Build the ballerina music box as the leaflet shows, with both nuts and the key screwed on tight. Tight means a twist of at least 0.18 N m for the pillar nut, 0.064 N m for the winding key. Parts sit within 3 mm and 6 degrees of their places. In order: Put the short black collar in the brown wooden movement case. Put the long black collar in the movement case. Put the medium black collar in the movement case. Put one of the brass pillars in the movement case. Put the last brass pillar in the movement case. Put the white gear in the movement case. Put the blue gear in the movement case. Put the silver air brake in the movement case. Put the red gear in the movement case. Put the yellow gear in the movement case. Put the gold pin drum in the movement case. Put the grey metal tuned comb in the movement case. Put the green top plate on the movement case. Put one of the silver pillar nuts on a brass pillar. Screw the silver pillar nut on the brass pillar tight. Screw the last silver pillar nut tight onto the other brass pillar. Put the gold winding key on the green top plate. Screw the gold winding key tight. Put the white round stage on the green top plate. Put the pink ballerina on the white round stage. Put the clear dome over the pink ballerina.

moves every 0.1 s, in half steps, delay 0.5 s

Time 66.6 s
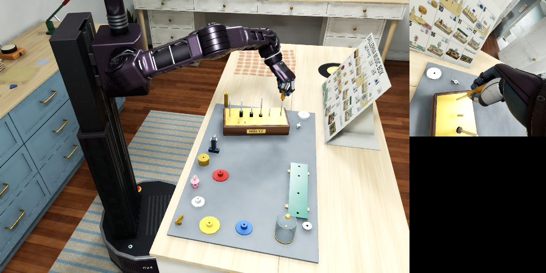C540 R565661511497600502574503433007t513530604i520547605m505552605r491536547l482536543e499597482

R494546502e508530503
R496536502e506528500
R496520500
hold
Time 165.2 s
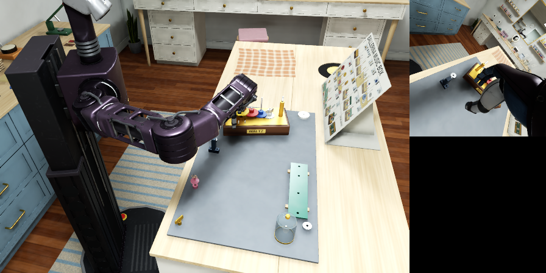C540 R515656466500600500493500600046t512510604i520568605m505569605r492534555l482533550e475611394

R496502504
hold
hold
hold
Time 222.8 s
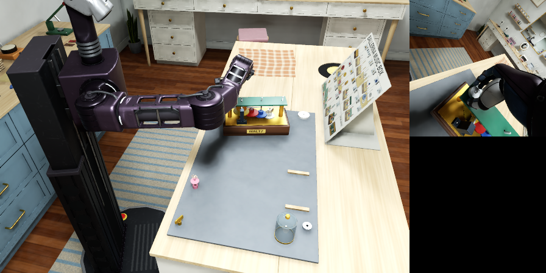C540 R515666512499600500472500596032t513518605i517561606m503562606r489562602l476563592e493622433

hold
R496502502t500506500i500494500m500494500r500495500l500491500
R496502502498508498500
R496504502498542498500t500506500i500493500m500494500r500495500l501495499
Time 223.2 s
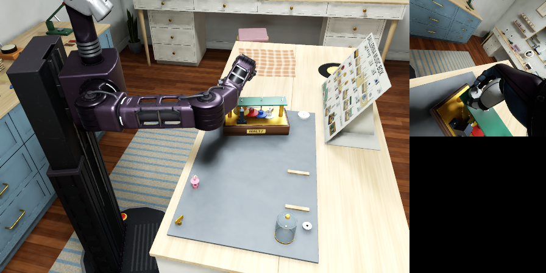C540 R515666512500600501470499595032t513518605i517561606m503562606r489562602l476563592e493622433

R496502504498580500500t500501500r500494500l501496499e489452453
R494500504500594500500t500507498i500496499m500499499r500493500l500497500e486424467
R496500504502588500500t501516495i500492497m500496498r500495500
R496500504502582500500t503523491i499488495m500493496
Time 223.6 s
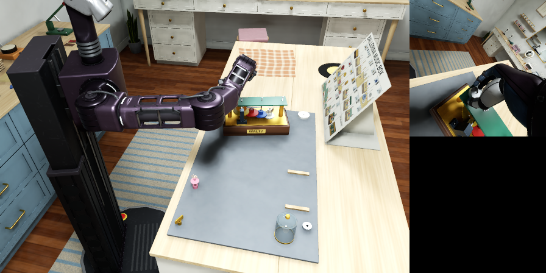C540 R515666512500600500472500596024t513521605i517557606m503557606r489558602l476556592e493622433

R498500504500576500500m501492497
R498500504500572500500t502522492i499487496m501490497r500498500l500499500e493468516
R498500504500572500500t502521492
R498500502500570500500t501521492m500491497r500499500
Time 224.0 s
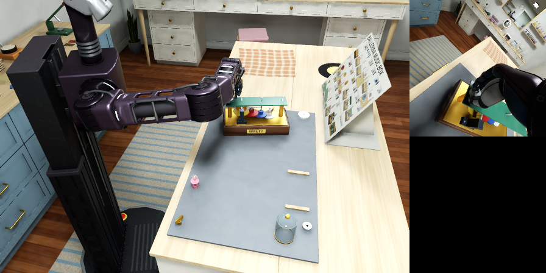C540 R515666512500600500530500595019t512524604i518554606m503557606r489551602l477552592e490608429

R498500502500570500500
R498500502500570500500e497492534
R498500502498570500500e493484542
R496500502498570500500e490482547
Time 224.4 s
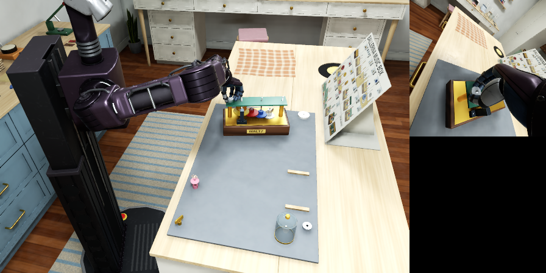C540 R515666512500600500574500567017t513526604i518554605m504556606r489549602l477551592e489600435

R496500502498570500500e484476551
R498500500500568500500
R498500500500570500500
R496500500500484500500
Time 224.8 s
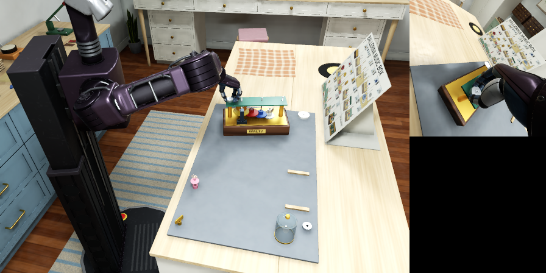C540 R515666513500600500597500524017t513526604i518554605m503556606r489549602l477551592e488597446

hold
hold
hold
hold
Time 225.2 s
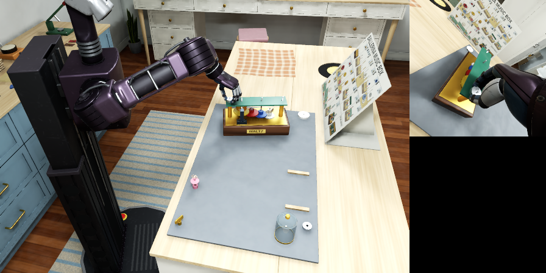C540 R515666513500600501597500474017t512526604i518554605m503557606r489549602l477551592e485595459

R496500502500498500500t501524490i499485494m501490495
R496500500500500500500t502528488i499483493m501489495e501496484
R496500500500510500500t502528487e496488496
R496500500498522500500
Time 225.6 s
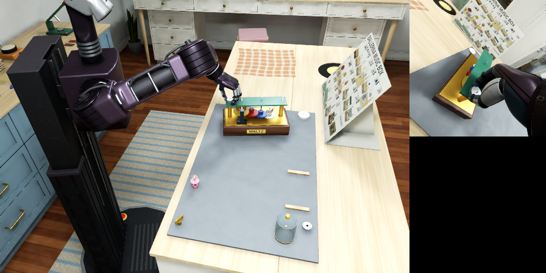C540 R515666513500600500600500493017t514526604i518554605m503556606r489549602l477551592e486595454

R496500502498528500500t501528487m501488495e504510502
R496500500500530500500e510524495
R498500500500530500500
R498500498500528500500e502504504
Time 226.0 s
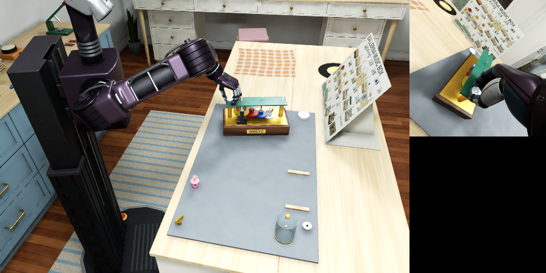C540 R515667513500600500600500491016t514526604i519553605m503556605r489549602l477551592e485594455

R496500498500518500500
Rt506528487
R496500498
hold
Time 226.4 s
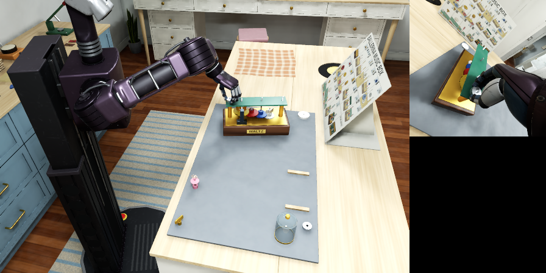C540 R515667513500600500596500471016t511526604i519553605m504557606r489549602l477551592e485596459

hold
R496500498500514500500t507528487m500486494e498494498
R496500498500524500500e491488511
R496500500498530500500e489488515
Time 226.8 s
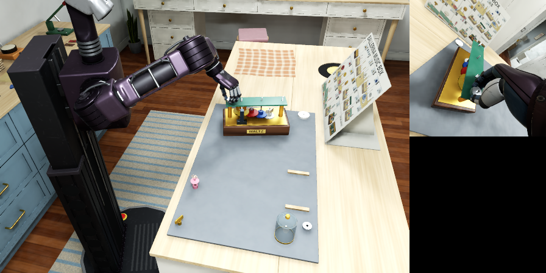C540 R515666513500600500593500464016t511526604i519553605m504557606r489549602l477551592e485596461

R496498500498528500500e489490517
R496500500500518500500
hold
hold
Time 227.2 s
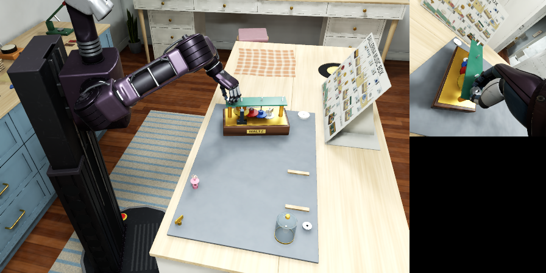C540 R515667513500600500590500457016t512526604i519553605m503557605r489549602l477551592e483594464

R496500500500514500500t508528487m501486494e500498498
R496500500500522500500e493494510
R496498500500518500500
hold
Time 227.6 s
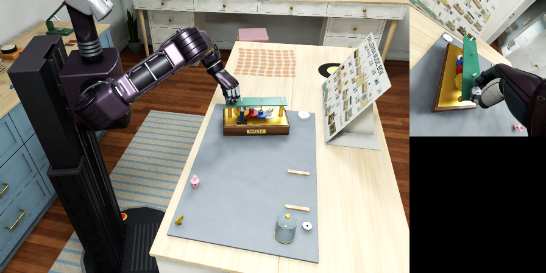C540 R515667513500600500584500446016t511526604i519553605m503557605r489549602l477551592e481593468

hold
R496500500500500500500
Rt509528487i497483493
hold
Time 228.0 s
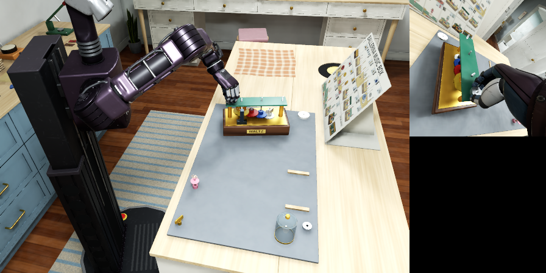C540 R515666513500600500578500437016t511526604i520553605m503557605r489549602l477551592e479592471

hold
Rt508525489i498485494m501488495
Rt504511497i499494498m500495498
Rt500499500i500501500m500501500r500501500l500501500
Rt500497500i500503500m500503500r500503500l500503500
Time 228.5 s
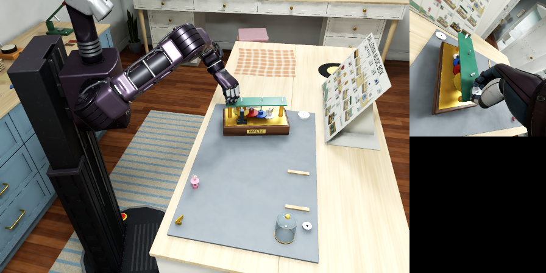C540 R516667513500600501578500437016t511526604i519553605m503557605r489549602l477551592e479592471

Rt500496500i500504500m500504500r500505500l500505500
Rt501491500i499508500m500507500r500508500l499511500
Rt501493500i499508500m500503500r500509500l500509500
Rt501496500i499504500m501500500r500508500l501507500
Ri499500500r500505500
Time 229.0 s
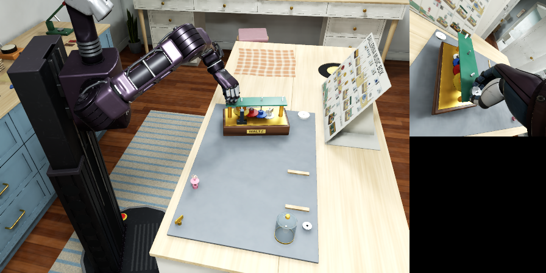C540 R516666513500600501578500437021t511523604i519555605m503558605r489550602l476552592e479592471

hold
hold
R496502502498456500500e528510442
R496502502498412500500e548522393
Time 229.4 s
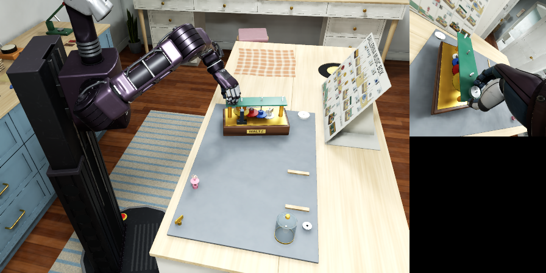C540 R515666512500600501578500437035t512516604i518564605m503563605r489560602l476563592e479592471

R496500500500392500500
R496500500502390500500
R494500504500388500500
R496502504500394500500
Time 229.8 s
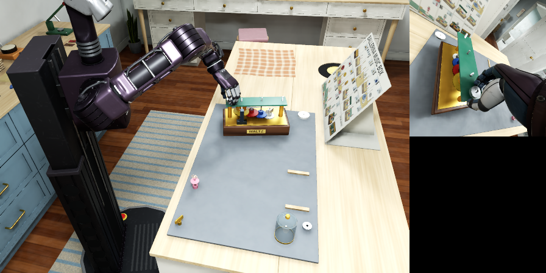C540 R515666513500600500584500446034t512516604i518562605m504562605r489562602l477564592e480592468

R498502502500432500500
hold
hold
R496502504502500500500
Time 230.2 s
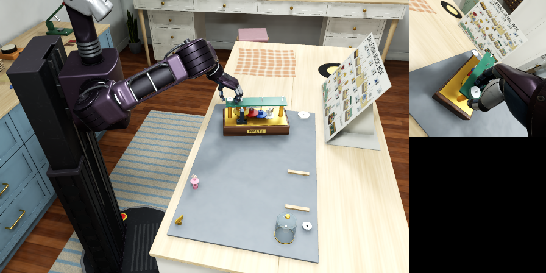C540 R515666512500600500598500521034t512516604i518562605m504562605r489562602l477564592e487595448

hold
hold
hold
hold
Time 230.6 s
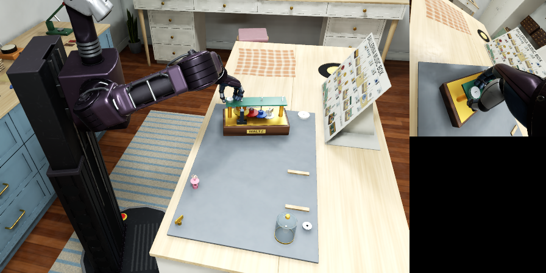C540 R515666512500600500587500549034t512516604i518562605m504562605r489562602l477564592e488596441

hold
hold
R496502502
R496504502
hold
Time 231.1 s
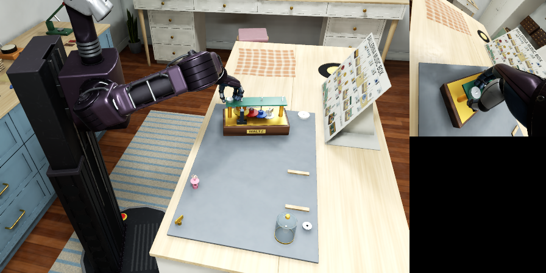C540 R515666512500600501587500549034t512516604i518562605m504562605r489562602l477564592e488596440

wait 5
Rt500511500i500489500m500495500r500495500l500490500
R496500502
Rt500505500i500494500m500495500r500495500l500496500
Rt500499500m500495500r500495500l500497500
Rm500494500r500495500
Rt501509498i500492498m500498499r500493500l500495500
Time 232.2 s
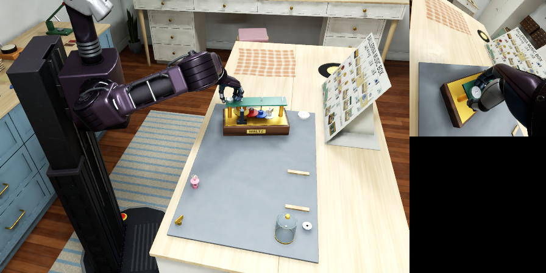C540 R515666512500600501587500549033t512517604i518562605m504562605r489562602l477564592e488597440

Rt502517495i499489497m500497498
Rt503524491i499485495m500494497
Rt502519494i499487496
Ri499486495m500493497r500499500l500499500
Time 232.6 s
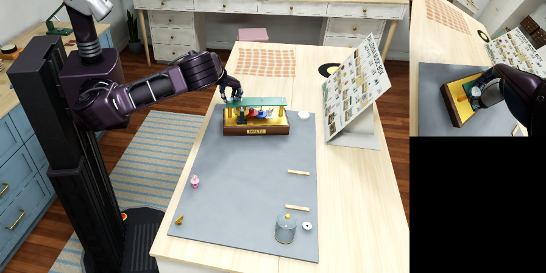C540 R515666512500600501587500549021t512522605i518555606m504556606r489555602l477555592e488596440

R498502502498506500500t501518493
R498502502498518500500t501519493e498496498
R498500502500526500500t501521492i499485495
R498500500500530500500
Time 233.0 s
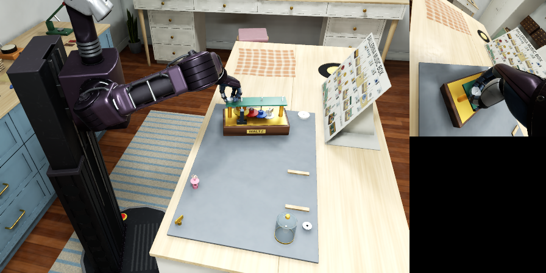C540 R515666512500600501587500549017t513526604i518554606m503556605r489549602l477551592e488597440

R498500500500524500500t503521492m501492497
hold
hold
R496502500t506522492
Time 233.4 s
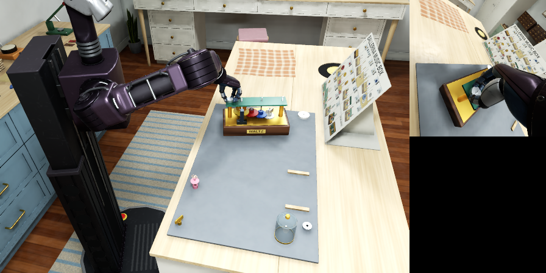C540 R515666513500600500592500540017t511525604i518553606m503556605r489548602l477550592e487596443

hold
hold
hold
R498500500500500500500
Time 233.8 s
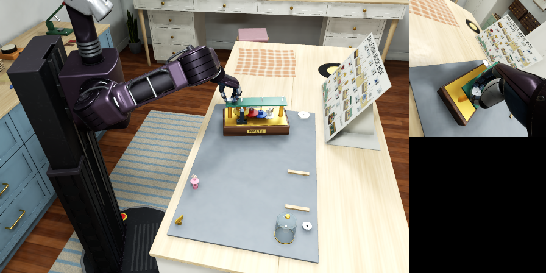C540 R515666513500600501595500531017t510525604i518553606m504556605r489548602l477550592e487595445

Rt506525490i499484494m500491497
Rt507528487i499482493m500490496
R496502498498502500500t507529486
R498502498498512500500m500489496
R498502500498522500500t506528487i498481492
R498502500500528500500
R498502498500528500500
R498502496500520500500
hold
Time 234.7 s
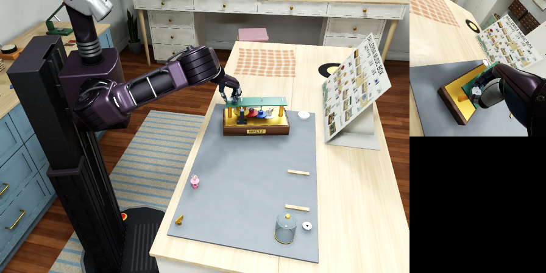C540 R515666513500600500596500528016t512527604i519553606m504557605r489548602l477550592e487595445

hold
R496502500500500500500
hold
hold
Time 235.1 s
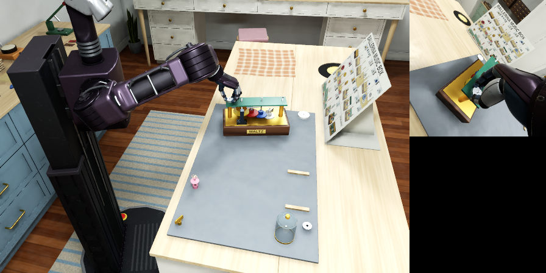C540 R515666513500600501599500512016t511527604i517552605m503557606r489548602l477550592e487595449

hold
Rt507524490i500484494m500489496
Rt503511497i500493498m500495499
Rt500499500i500501500m500501500r500501500l500501500
Rt500497500i499503500m500503500r500503500l500503500
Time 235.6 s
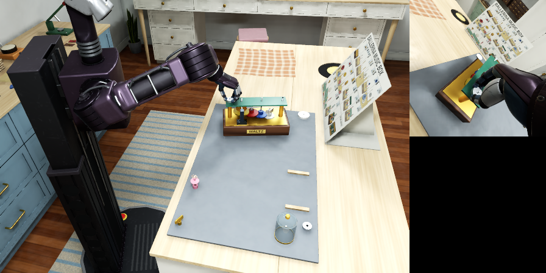C540 R515666513500600501599500512016t511527604i518552605m503558606r489548602l477550592e487596449

Rt500496500i499504500m500504500r500505500l500505500
Rt501491500i499509499m500508499r500513500l500513500
Ri499508499m500504499l500511500
Rt501495500i500506499m500499499
R498500504i501501500m500497500
Ri501499500
hold
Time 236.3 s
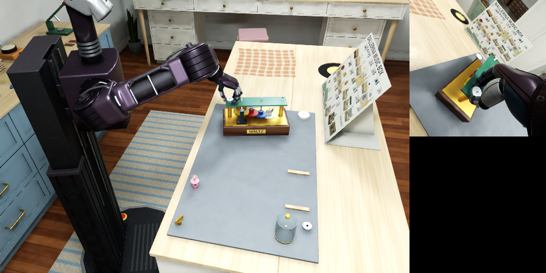C540 R515666513500600501599500511025t511523604i517557606m503562606r489553602l477554592e487596449

Ri500499500
hold
hold
hold
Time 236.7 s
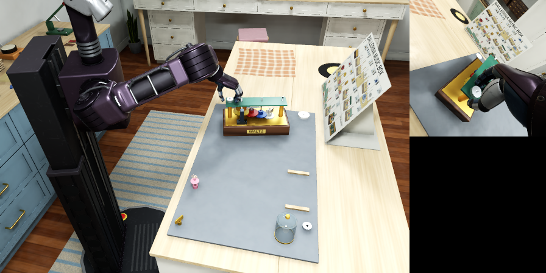C540 R515666513500600501599500511034t512516604i518563605m503562605r489562602l477564592e487596449

R498502500
R498498498498502500500
R500484494
R503470486500504500500
R515480457500512500500
R528498424500520500500
R537510407500524500500e500504416
R540514401498524500500e496506415
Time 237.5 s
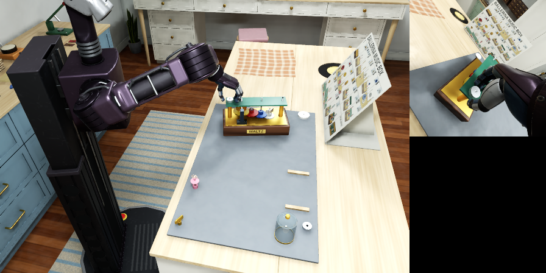C540 R515665512500600500599500510034t512516604i518562605m503562605r489563602l477564592e486595449

R537514403498526500500e496512417
R538516401498526500500e494516417
R540516401500526500500e492520421
R540514399500526500500e488520423
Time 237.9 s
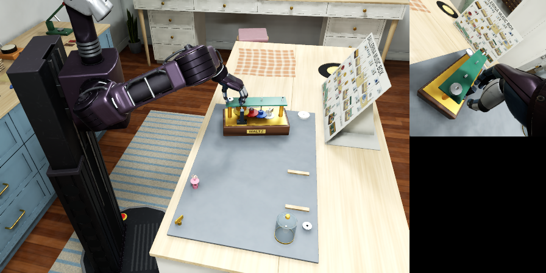C540 R521663498500600501600500498034t512516604i518562605m503562605r489563602l477564592e486593438

R538512401500526500500e487522431
R538512401498524500500e485520437
R540514401498524500500e486524443
R540514401498526500500e486524447
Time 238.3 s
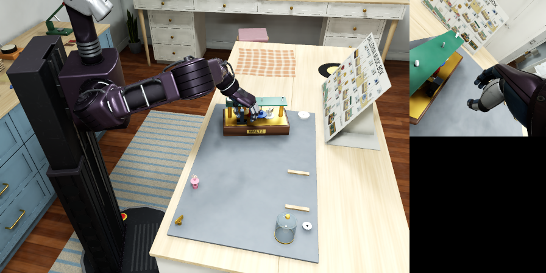C540 R529666476500600500598500480034t512516604i518562605m503562605r489563602l477564592e485595423

R538514401498526500500e487526453
R538512401500526500500e489526459
R538512401500526498500e491528465
R537512403498524498500e494540467
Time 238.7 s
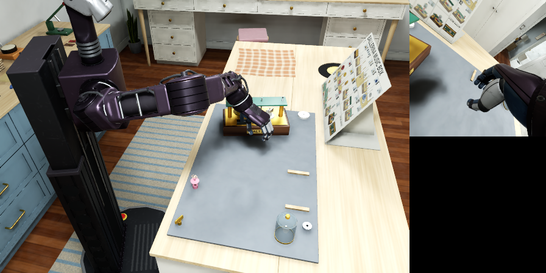C540 R538668455500600500593500463034t512516604i518562605m503562605r489563602l477564592e482598411

R538514401498524500500e498548472
R538514399500526500500
R538514399500526500500
R535512402498526498500
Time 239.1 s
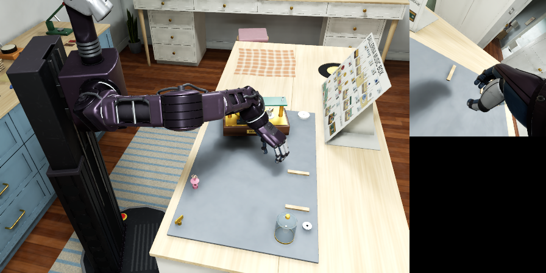C540 R547671434500600501584501446034t512516604i518562605m503562605r489563602l477564592e479601403

R533516404498526498500
R531524410498524500500
R521546435500518500500
R509566467
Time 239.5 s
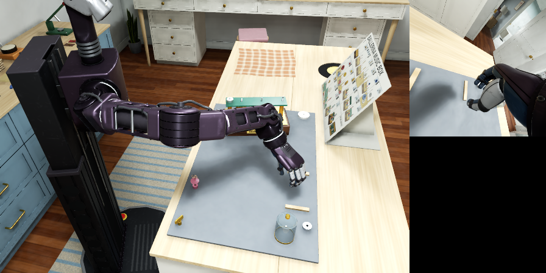C540 R556674412499600501573501432034t512516604i518562605m503562605r489563602l477564592e478609398

R499562492498502498500
R494546502
R491524507
hold
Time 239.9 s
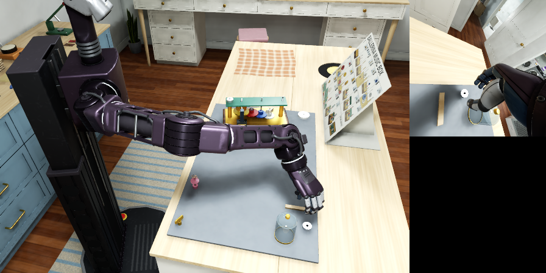C540 R563679393499600501561502421034t512516604i518562605m503562605r489563602l477564592e481616400

hold
hold
hold
hold
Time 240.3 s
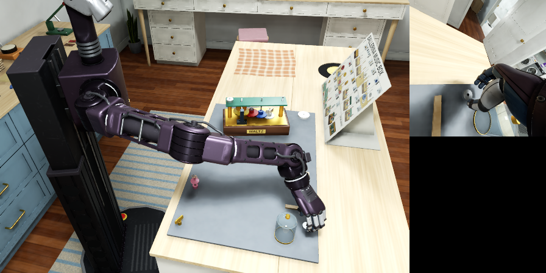C540 R564689391499600500560501420034t512516604i518562605m503562605r489563602l477564592e482623402

hold
hold
hold
R492498503
hold
R492498505
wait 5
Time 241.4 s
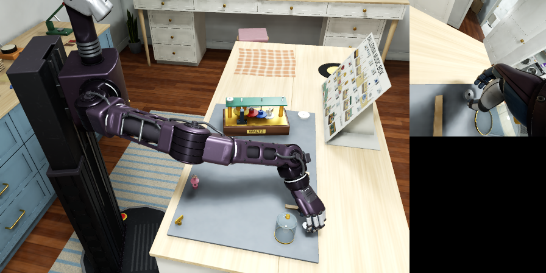C540 R564689392499600500560500420034t512516604i518562605m503562605r489563602l477564592e483623402

hold
R492514503
R492528501
R492534501
R490528503
R490516505
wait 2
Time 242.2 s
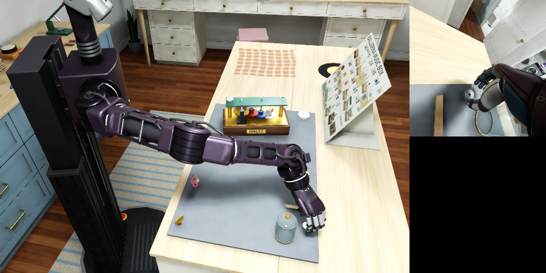C540 R564691392499600500560501420034t512516604i518562605m503562605r489563602l477564592e483625403

hold
Rt501504500i500496500m500495500r500495500l500497500
hold
Ri500496500m500495500r500495500l500497500
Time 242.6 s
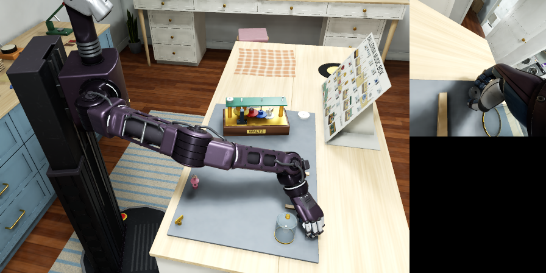C540 R564696391499600500560500420034t512516604i518562605m503562605r489563602l477564592e483627404

Rt500503500i500496500m500495500r500494500l500496500
Rm500495500r500495500l500495500
Rt500503501i500496501m500495500r500494500l500495500
Rt500499501i500496501m500499500r500494500l500494500
Ri500495500m500500499r500494500l500494500
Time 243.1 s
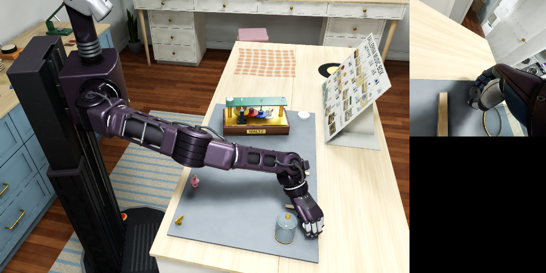C540 R564696391499600500560500420026t513519604i518559605m503557605r489558602l477561592e483627404

Rt500505499i500498499m500498499r500497500l500495499
Rt501512497i500497498m500496499
hold
Rt501511497i499495498
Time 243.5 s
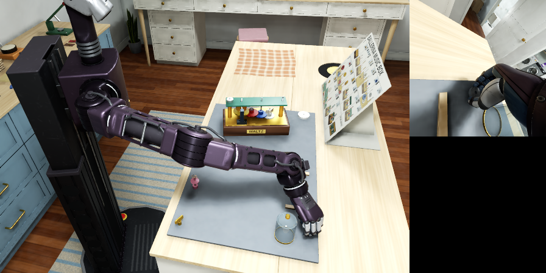C540 R564696391499600500560500420022t513520605i518555606m503554606r489550602l477555592e483627404

Ri499493499m501496499
hold
Ri500493498m500495498
hold
